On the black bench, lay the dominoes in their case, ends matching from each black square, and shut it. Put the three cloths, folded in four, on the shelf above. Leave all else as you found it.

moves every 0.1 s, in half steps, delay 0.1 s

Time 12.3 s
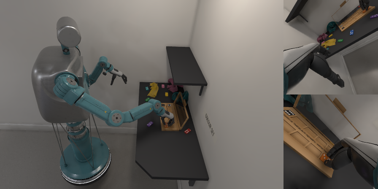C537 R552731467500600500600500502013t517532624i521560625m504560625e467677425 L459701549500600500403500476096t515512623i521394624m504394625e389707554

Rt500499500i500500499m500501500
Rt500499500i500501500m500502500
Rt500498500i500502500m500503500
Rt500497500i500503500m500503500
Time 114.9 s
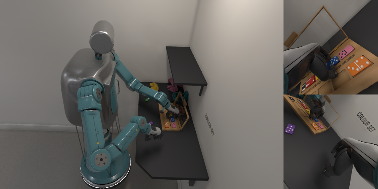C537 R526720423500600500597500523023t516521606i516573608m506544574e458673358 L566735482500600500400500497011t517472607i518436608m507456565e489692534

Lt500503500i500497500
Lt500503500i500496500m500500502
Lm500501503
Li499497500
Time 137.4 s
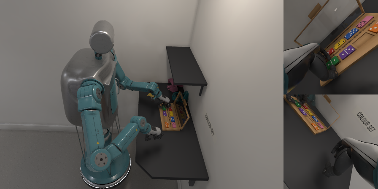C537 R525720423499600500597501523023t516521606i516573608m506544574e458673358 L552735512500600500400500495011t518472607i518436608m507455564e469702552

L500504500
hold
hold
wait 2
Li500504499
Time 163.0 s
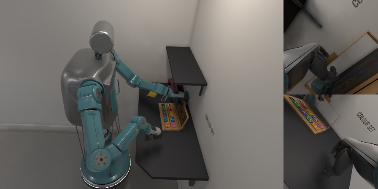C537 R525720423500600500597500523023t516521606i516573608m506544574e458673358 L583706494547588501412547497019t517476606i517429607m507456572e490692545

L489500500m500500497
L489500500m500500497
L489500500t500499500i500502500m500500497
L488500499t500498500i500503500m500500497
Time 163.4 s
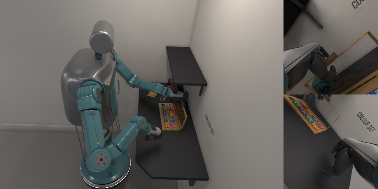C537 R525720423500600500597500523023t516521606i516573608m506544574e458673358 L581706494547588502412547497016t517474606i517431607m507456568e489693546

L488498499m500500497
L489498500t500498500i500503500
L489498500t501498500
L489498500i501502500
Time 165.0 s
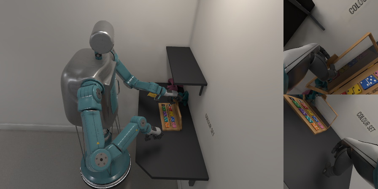C537 R526720423500600500597500523023t516521606i516573608m506544574e458673358 L571704494547589502412547497007t517469606i518437608m506457574e483696547

L487502501
L488502499
L488502499m500499500e497500508
L488502499
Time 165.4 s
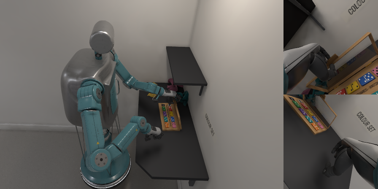C537 R525720423500600500597500523023t516521606i516573608m506544574e458673358 L568705494547588502412547497007t517469606i518437608m506457574e482697548

L489502500
L489504500
L489504500
L491504500
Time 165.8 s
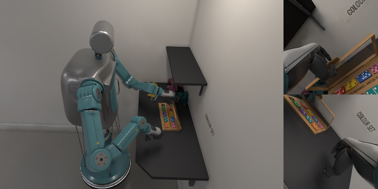C537 R526720423500600500597500523023t516521606i516573608m506544574e458673358 L566705494547589502412547497007t517469606i518437608m506456574e481697549

L491504500
L489504500
L489504500
L491504500
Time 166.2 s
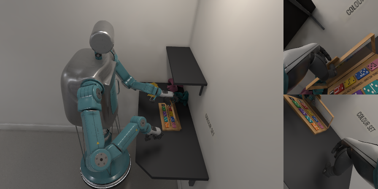C537 R526720423499600500597500523023t516521606i516573608m506544574e458673358 L564706494547588502412547497007t517469606i518437608m506456574e479698550

L495504498
hold
hold
hold
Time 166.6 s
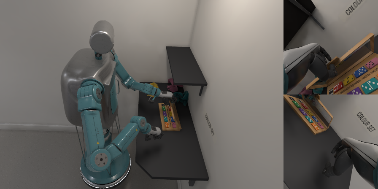C537 R526720423500600500597500523023t516521606i516573608m506544574e458673358 L562707493546589502412546497008t517469606i518437608m506456574e478698550

L496502500
L491506500
L485510500500502500500
L479512498
L478514499
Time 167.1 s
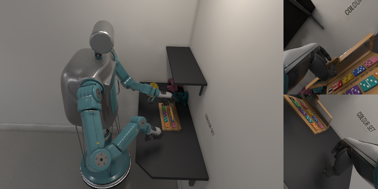C537 R526720423500600500597500523023t516521606i516573608m506544574e458673358 L560708493546589501412547497008t517469606i518437608m506456574e477699550

L480516500
L480516500499500498500
L482518499i500499500
L482518499t500501501
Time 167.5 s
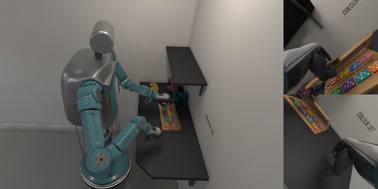C537 R526720423499600500597500523023t516521606i516573608m506544574e458673358 L556711493547588501412547498008t517469606i518437608m506456574e473701551

L484520498
L485520500t500501500
L485522500t500503500i499498500
L487522499
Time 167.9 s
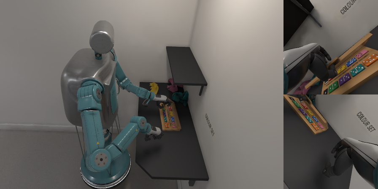C537 R526720423500600500597500523023t516521606i516573608m506544574e458673358 L552715493547588501412547498009t517470607i518436608m506456574e469702552

L488522499501500502500e494502505
L489522500t500501499e496500506
L489522500501500502500t500503499i500498499
L491524500499500503500t500503499i500497499
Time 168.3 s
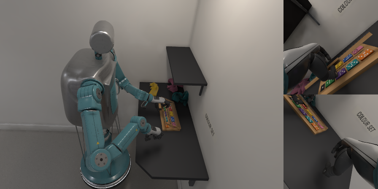C537 R525720423499600500597501523023t516521606i516573608m506544574e458673358 L550720493547588501412547498013t517473607i517434608m506456574e467702553

L494524501499500503500t500503500i500498500
L494526501
L496524500501500502500t499501500
L497520499502500504500t499500500
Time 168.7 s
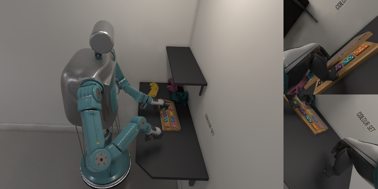C537 R526720423500600500597500523023t516521606i516573608m506544574e458673358 L548725493545589501411545498018t518477606i517432608m506456574e464703554

L497514499t499499500
hold
Lt500498500
hold
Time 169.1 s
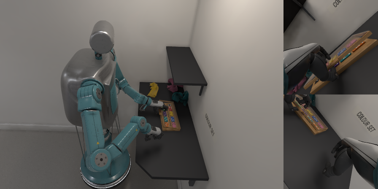C537 R526720423500600500597500523023t516521606i516573608m506544574e458673358 L547729493544590502410544498017t517476607i517432608m506456574e464703553

hold
L501502502498500501500t500501500i500498500
L501506502t500501499
L500508500
L500508500501500502500
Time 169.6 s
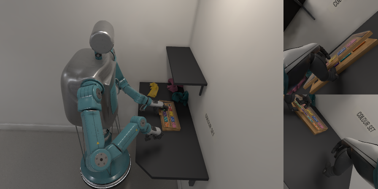C537 R526720423500600500597500523023t516521606i516573608m506544574e458673358 L547729493544590501410544497019t517477606i517430608m506456574e463703553

L500508500499500503500
L500506500499500503500
L500508500
L500508500501498502500
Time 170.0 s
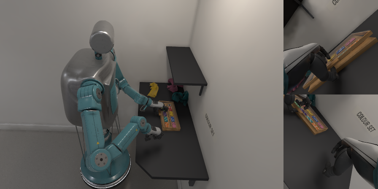C537 R526720423500600500597500523023t516521606i516573608m506544574e458673358 L547731493542591501409542497019t517477606i517430608m506456574e463703553

L500508500499498503500
L500508500499500503500t500500501
L500508500
L500508500
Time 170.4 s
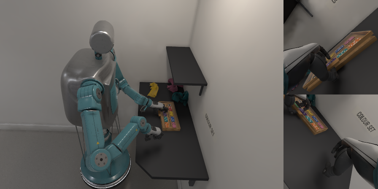C537 R525720423500600500597500523023t516521606i516573608m506544574e458673358 L547733493541591501409541497019t517477607i517430608m506456574e463704553

L500510500i499500500
L500500500500500500500i499499500
hold
Lt500499499
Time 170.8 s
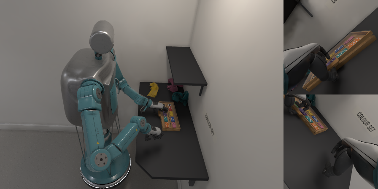C537 R525720423500600500597500523023t516521606i516573608m506544574e458673358 L547733493542591501409542497020t517477607i517429607m506456574e463704553

hold
Li500500501
hold
Li500501501
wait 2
L500502500501500497500
L498502501501500493500
L496502500501500493500
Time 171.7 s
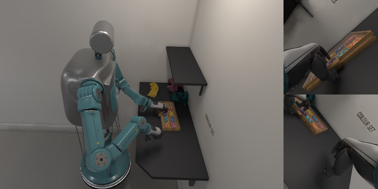C537 R526720423500600500597500523023t516521606i516573608m506544574e458673358 L547733493542591501410542497019t517477606i517430608m506456574e463704553

L496502500502500495500
L496500500500500496500
L491500500501500497500
L489500500
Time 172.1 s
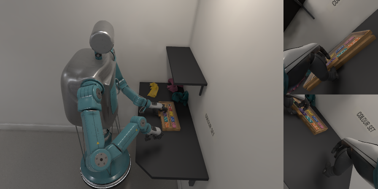C537 R526720423500600500597500523023t516521606i516573608m506544574e458673358 L547733493547588501412547497019t517477606i517429608m506456574e461704553

L489500500i500500499
L491500500
L490500498
L491500500
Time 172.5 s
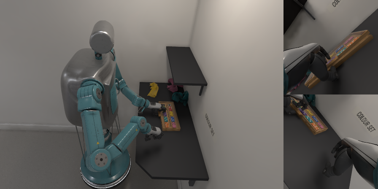C537 R526720423500600500597500523023t516521606i516573608m506544574e458673358 L544733493547588502412547497019t517476606i517430607m506456574e459704553

L493500499
hold
hold
hold
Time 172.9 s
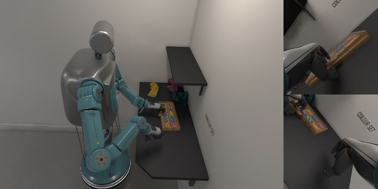C537 R526720423500600500597500523023t516521606i516573608m506544574e458673358 L543733493547588502412547497018t517476606i517430607m506456574e458705553

L498498501500500504500
L498498501499500512500
L498496501498500516500
L497494499500500520500
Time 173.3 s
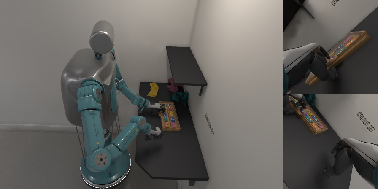C537 R525720423500600500597500523023t516521606i516573608m506544574e458673358 L542733493542591501409542497019t517476606i517429607m506456574e459704553

L497494499499500522500
L497494499498500521500
L497496499498500516500
L498498501499500513500
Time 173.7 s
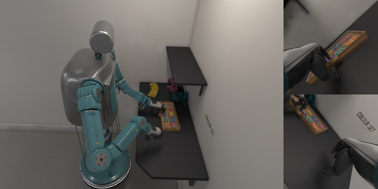C537 R526720423500600500597500523023t516521606i516573608m506544574e458673358 L541732493528596501404528497019t517476606i517430607m506456574e462704552

hold
hold
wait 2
L500502500
L500504500
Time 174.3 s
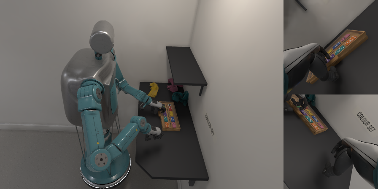C537 R526720423500600500597500523023t516521606i516573608m506544574e458673358 L541732493524597500403524497019t517476606i517430607m506456574e463704551

L500504500
L500504500
L500506500i500500501
L500506500
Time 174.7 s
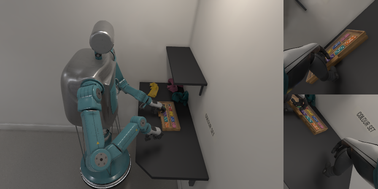C537 R525720423500600500597500523023t516521606i516573608m506544574e458673358 L541732493524597500403524497018t517476606i517430607m506456574e463704551

L500508500
hold
L500510500
Li500499502
